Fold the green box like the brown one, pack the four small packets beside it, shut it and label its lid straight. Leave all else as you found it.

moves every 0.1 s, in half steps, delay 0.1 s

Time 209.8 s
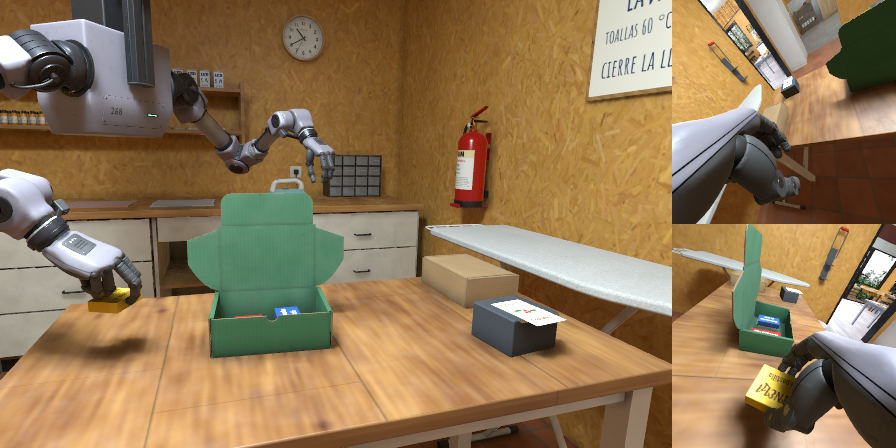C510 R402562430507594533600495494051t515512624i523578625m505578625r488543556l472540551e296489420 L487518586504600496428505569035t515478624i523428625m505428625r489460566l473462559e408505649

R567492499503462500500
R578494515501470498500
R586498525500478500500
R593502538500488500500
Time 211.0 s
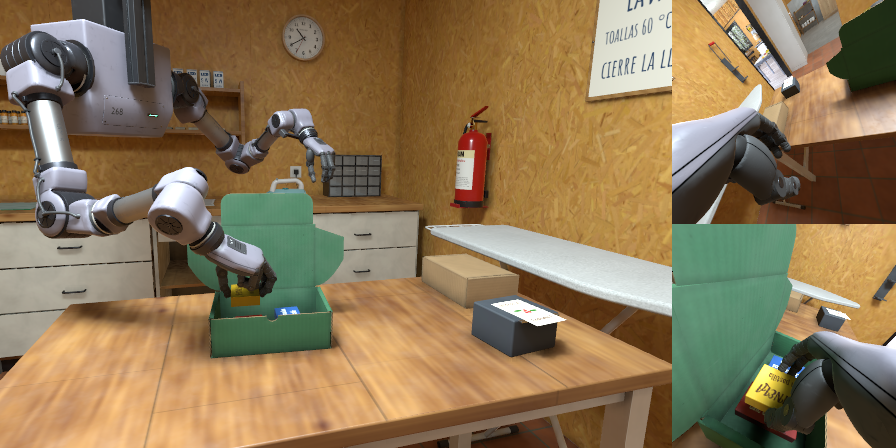C510 R457567451496594535597495524051t515512624i523578625m505578625r488543556l472540551e363531461 L487518587504600496428505569035t515478624i523428625m505428625r489460566l473462559e408505649

R503560502
R498548499
R498532499
R500516497
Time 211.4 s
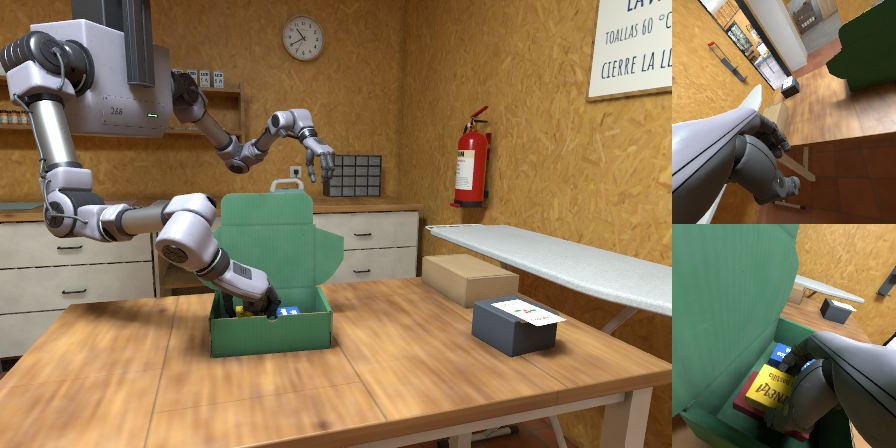C510 R458579451496594534597495524051t515512624i523578625m505578625r488543556l472540551e366531464 L487518587504600496428505569035t515478624i523428625m505428625r489460566l473462559e408505650

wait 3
R500500500t501510499i500496500m500496499
Rt500503500i500499500m500499500
Rt500499500i500501500m500501500
hold
Rt500499500i500501500m500501500
Rt500499500i500501500m500501500
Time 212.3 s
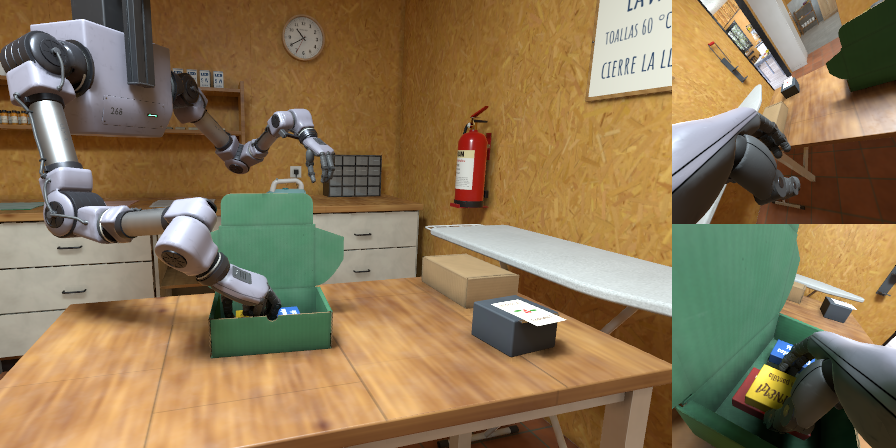C510 R458580451496594534597495524055t515510624i523580625m505580625r488543556l472540551e366531464 L487518586504600496428505569035t515478624i523428625m505428625r489460566l473462559e408505650

Rt500497500i500503500m500503500
Rt500496500i500504500m500504500
Rt500498500i500504500m500504500r500499503l500499502
Rm500503500r500499505l500499504
Rt500501500r500499505l500499504
Rr500499504l500499504
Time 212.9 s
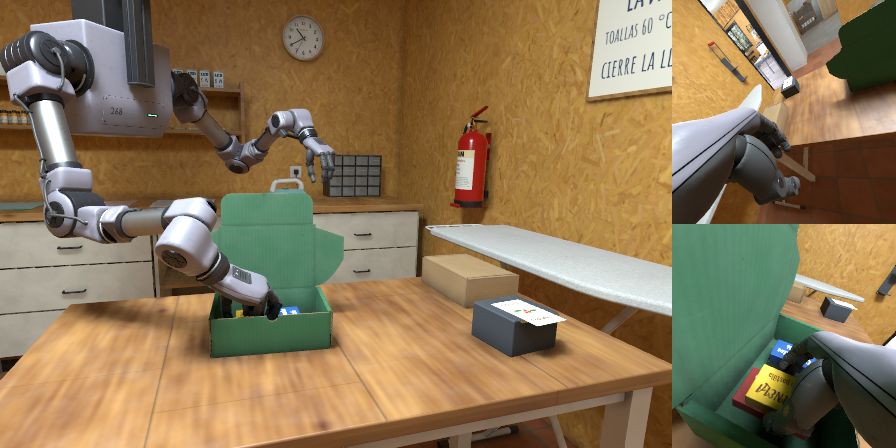C510 R458580451496594534597495524062t515507624i524584625m505584625r488542559l472539553e366531464 L487518586504600496428505569035t515478624i523428625m505428625r489460566l473462559e408505650

Rr500499503
Rl500499502
R500498500m500501500
R500484500
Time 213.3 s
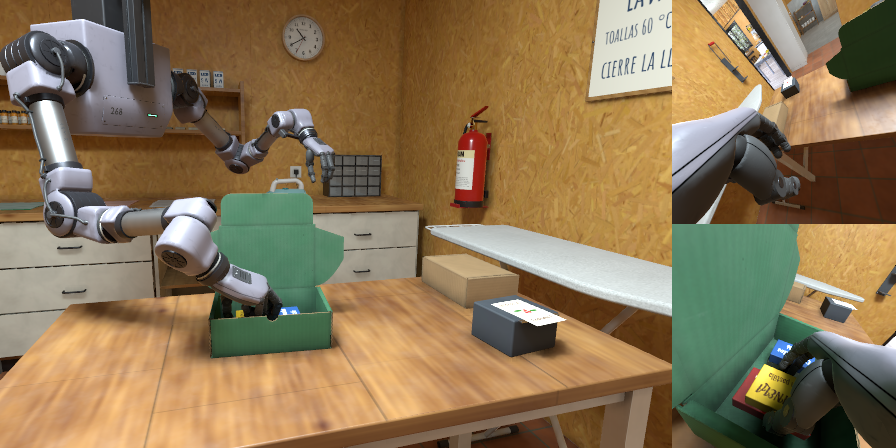C510 R458580451496594534597495524061t515508624i524584625m505584625r489541563l473538557e366531464 L487518586504600496428505569035t515478624i523428625m505428625r489460566l473462559e408505650

R500468500
R498450499r500499502l500500501
R495438494l500500502
R484432481
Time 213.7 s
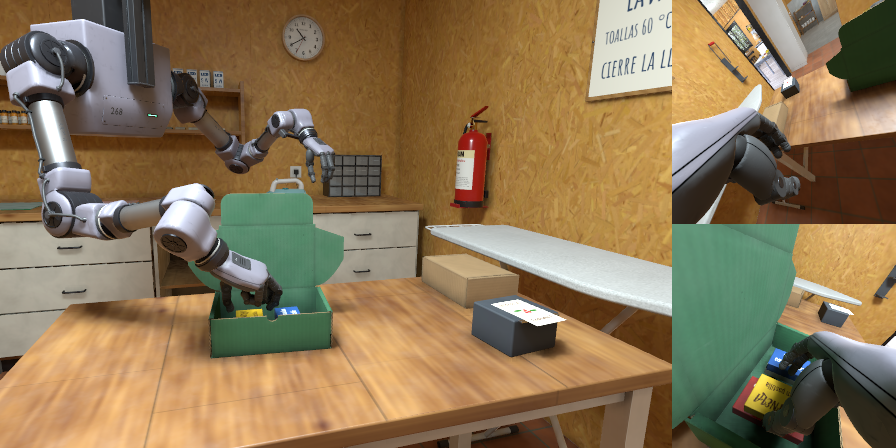C510 R458571451496594534597495524062t515508624i524584625m505585625r489540564l473538558e365531464 L487518587504600496428505569035t515478624i523428625m505428625r489460566l473462559e408505650

R474438471r500500501
R481462479
R493488493
R502500501503500500500
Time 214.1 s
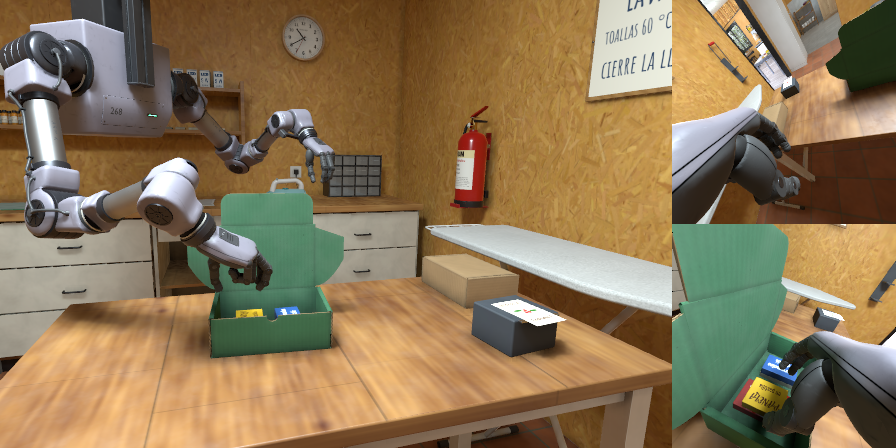C510 R454561446496594534597495524062t515508624i524584625m505585625r489540566l473538559e361530458 L486518586504600496428505569035t515478624i523428625m505428625r489460566l473462559e408505650

hold
hold
hold
hold
R456496476
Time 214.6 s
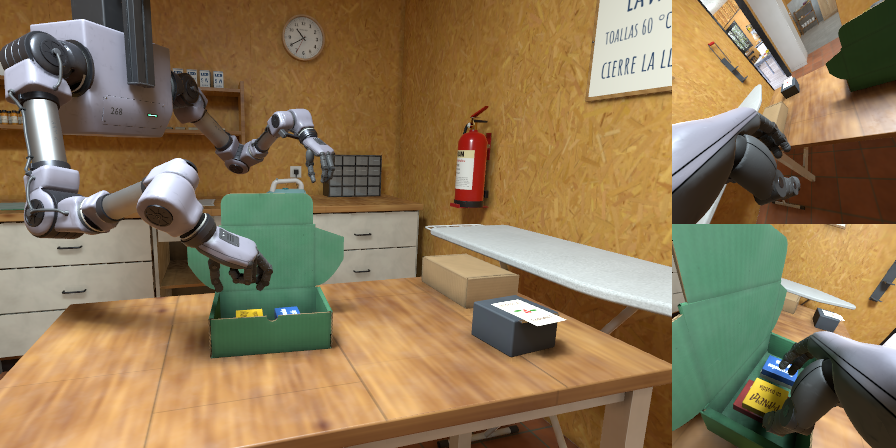C510 R454561447497594535597495524062t515508624i524584625m505585625r489540566l473538559e361530457 L487518586504600496428505569035t515478624i523428625m505428625r489460566l473462559e408505650

R411494453
R389496442
R399492449500502500500
R425482468504504498500
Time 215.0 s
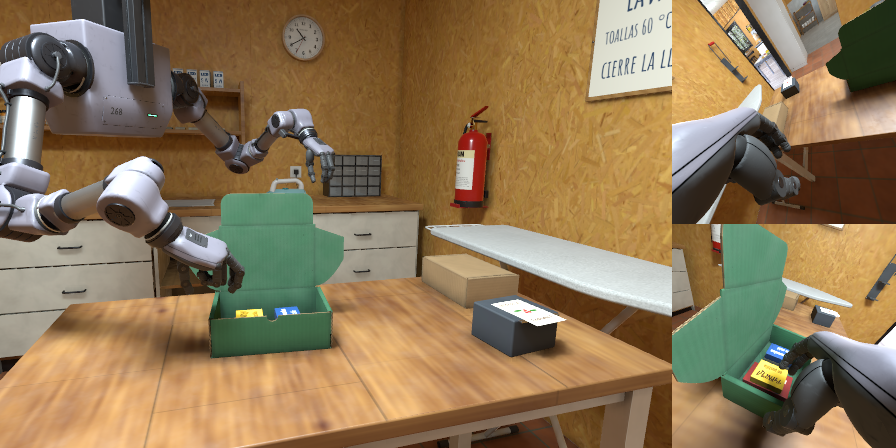C510 R438560438496594534597495524062t515508624i524585625m505585625r489540566l473538559e344528445 L486518586504600496428505569035t515478624i523428625m505428625r489460566l473462559e408505650

R445472487507506497500
R478460516509510494500
R506452536510514493500
R511468530
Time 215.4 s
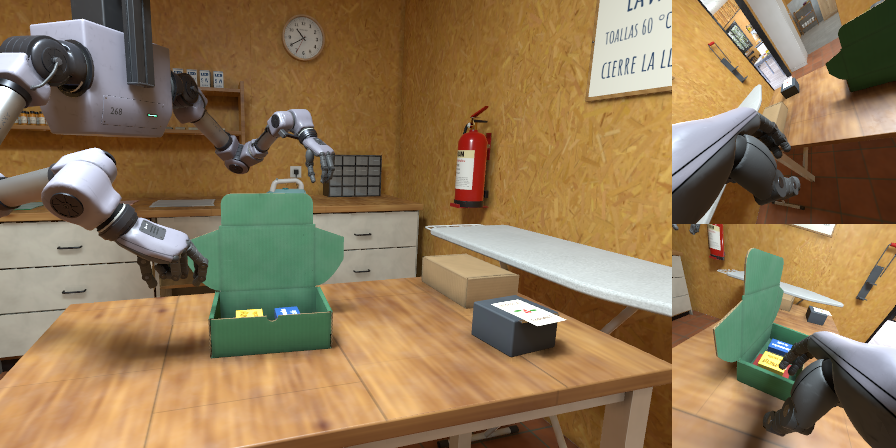C510 R427554436501593538598491519062t515508624i524585625m505585625r489540566l473538559e325519433 L486518586504600496428506569035t515478624i523428625m505428625r489460566l473462559e408505650

R505488511
hold
hold
hold
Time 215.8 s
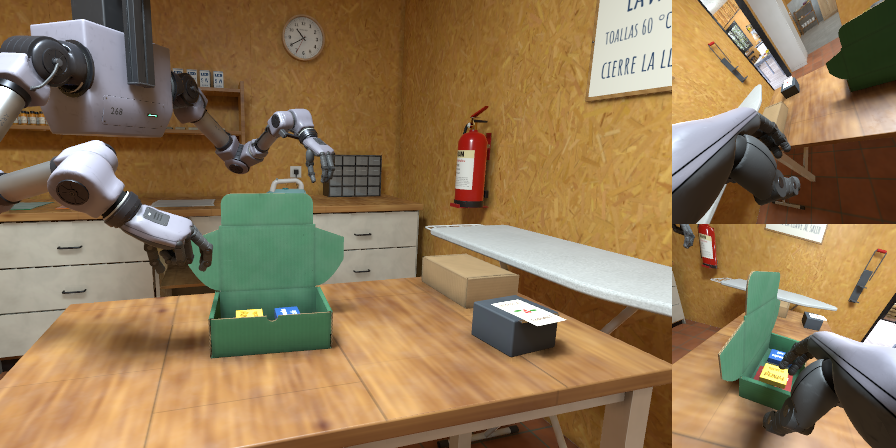C510 R428550440504592540598489514062t515508624i524585625m505585625r489540566l473538559e324519434 L487518586504600496428505569035t515478624i523428625m505428625r489460566l473462559e408505650

hold
B501502498
B502506491
B504512482
B506520472
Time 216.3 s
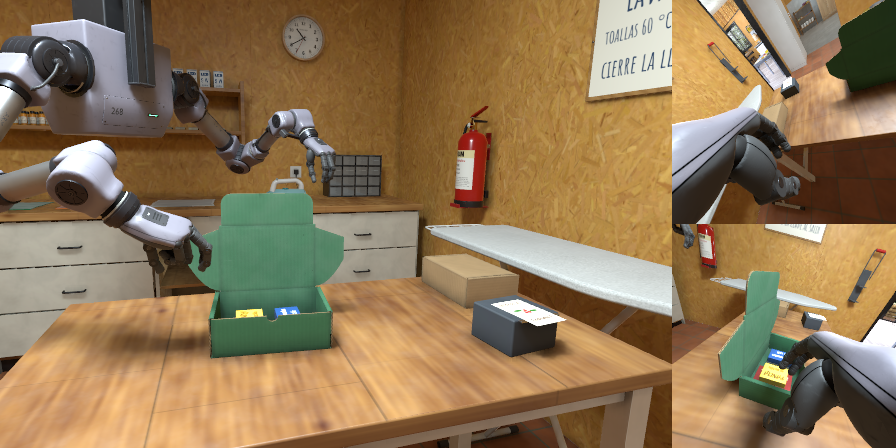C510 R428550439504592540599489513062t515508624i524585625m505585625r489540566l473538559e324519435 L488518586504600496428505570035t515478624i523428625m505428625r489460566l473462559e410505650

B508526463
B511532454
B513537446
B515541441
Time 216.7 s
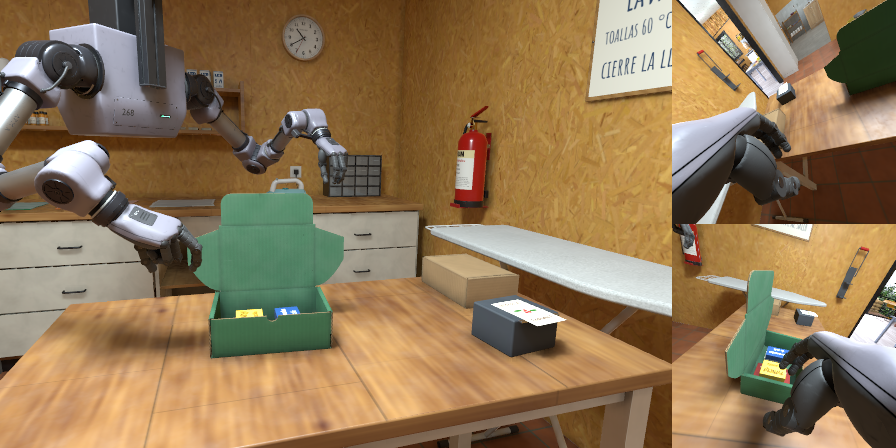C510 R423550440509591539599489503062t515508624i524585625m505585625r489540566l473538559e319519447 L498518579503600496436505577035t515478624i523428625m505428625r489460566l473462559e428505651

B516545434
B518548429
B519552424
B520553423
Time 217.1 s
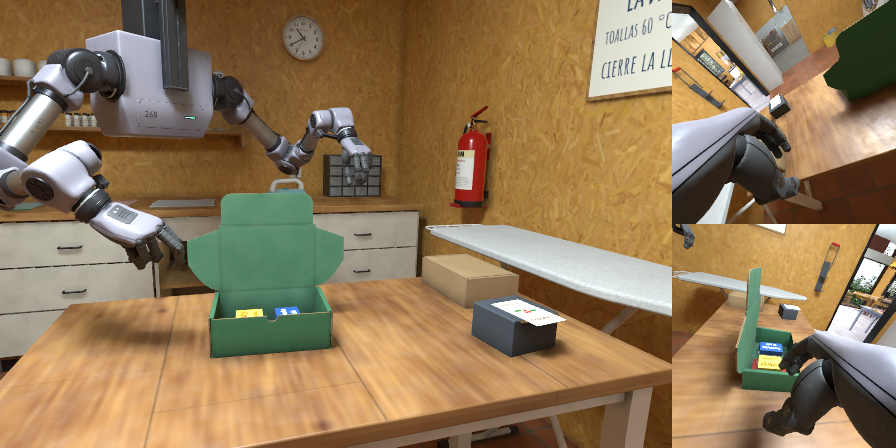C510 R415550443516591537598489483062t515508624i524585625m505585625r489540566l473538559e315519470 L516518564502600495453505588035t515478624i523428625m505428625r489460566l473462559e462505649

B521554421
R500500500500500500500 B521555419
B520555420
B521555419
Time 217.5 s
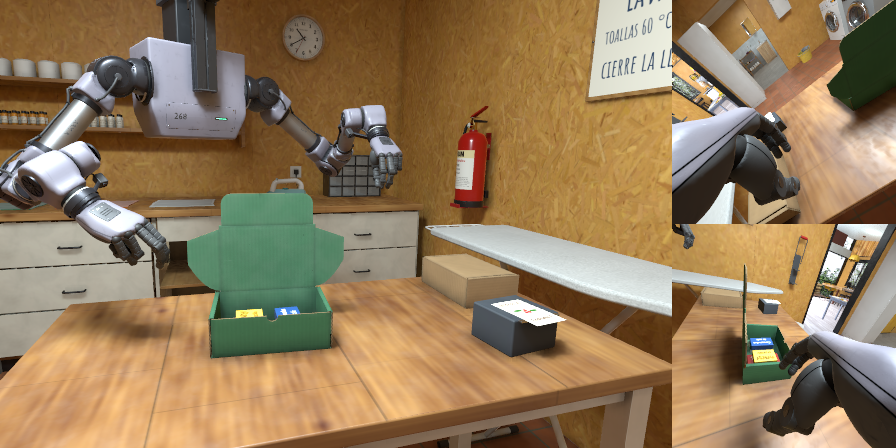C510 R408550448525591532591489460062t515508624i524585625m505585625r489540566l473538559e315519498 L534518542501600495475505597035t515478624i523428625m505428625r489460566l473462559e500505637

B520553423
B518548429
B517546431
B515542438
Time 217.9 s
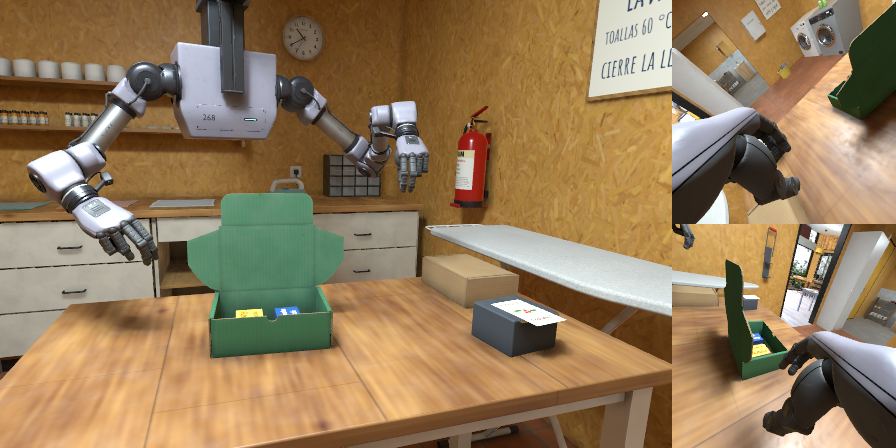C510 R401550455532591525579489440062t515508624i524585625m505585625r489540566l473538559e323519525 L546518517500600495498505600035t515478624i523428625m505428625r489460566l473462559e535505617

B513538445
B511532454
B509526462
B507520471
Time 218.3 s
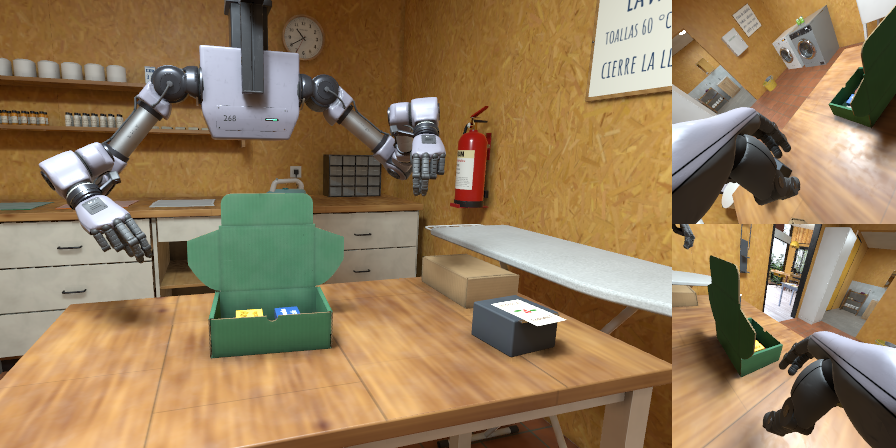C510 R397550461536591519568489428062t515508624i524585625m505585625r489540566l473538559e332519543 L551518497499600495515505599035t515478624i523428625m505428625r489460566l473462559e557505598

B505514479
B502508489
hold
R497500500
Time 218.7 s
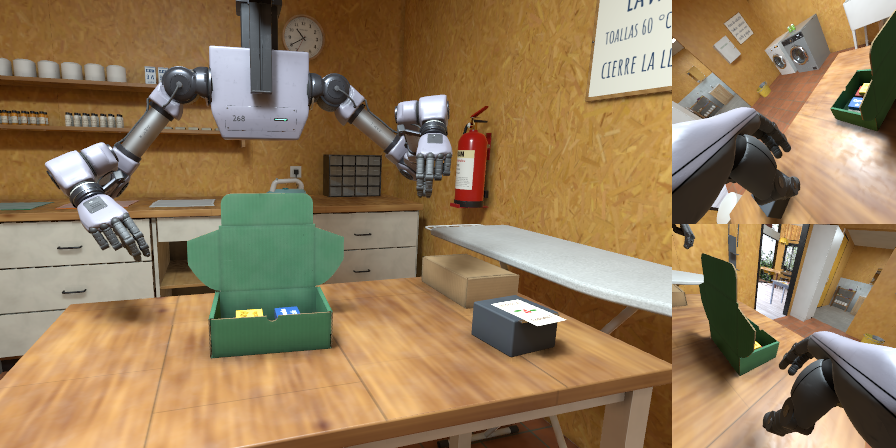C510 R396550463537591517563489423062t515508624i524585625m505585625r489540566l473538559e336519550 L551518489499600495522505597035t515478624i523428625m505428625r489460566l473462559e564505589

hold
hold
hold
hold
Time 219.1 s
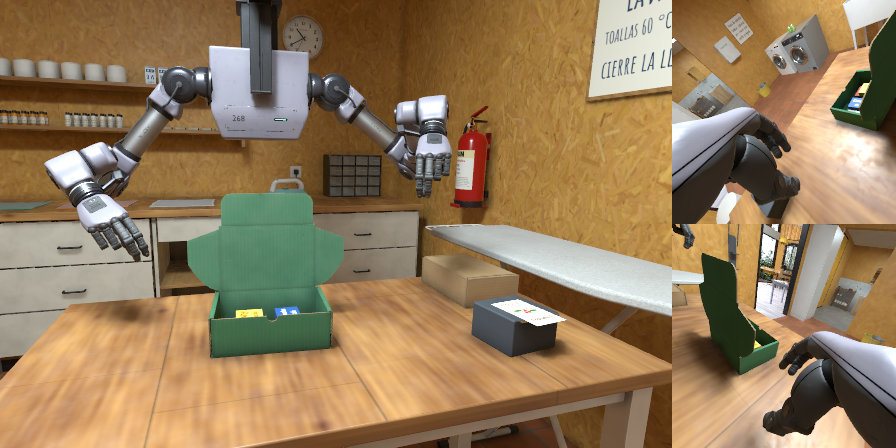C510 R395550463537591517563489423062t515508624i524585625m505585625r489540566l473538559e336519550 L551518490499600495522505597035t515478624i523428625m505428625r489460566l473462559e564505590

R524486498501506496500t500504500i500497500m500497500 L460516491498500513500t500502500i500498500m500497500
R548472498499510492500t500507500i499493500m500493500 L421534480496498529500
R557466497497512490500t500510500i500495500m500490500 L403542474497498535500i500498500m500498500
R557466497497512490500t500504500i500495500m500495500 L404540475495498534500
